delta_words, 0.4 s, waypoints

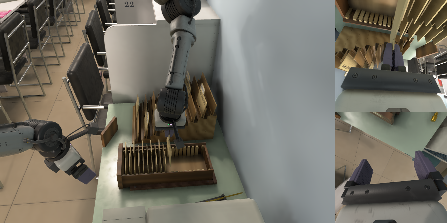R -244 582 495, 29 92 26, 66 0 -75, 94. L 11 601 671, -3 95 32, -99 0 -10, 3. Base. Camera 780, 1 61 79, 100 -1 0

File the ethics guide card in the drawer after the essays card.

R right 0 L down 6 away 1 tipaway 0 close 3 B500500500
